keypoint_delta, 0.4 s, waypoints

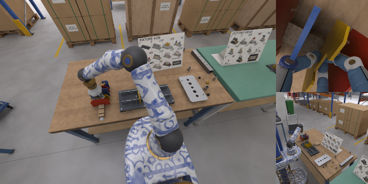R -285 659 379, 1 100 0, 17 0 -99, 0, tips 0 -9 146, 6 5 145, -5 5 146. Base. Camera 713, 0 83 55, 100 0 0

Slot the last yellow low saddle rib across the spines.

R508432500496500533504500469t500527482i471482473m529482472 B500500500
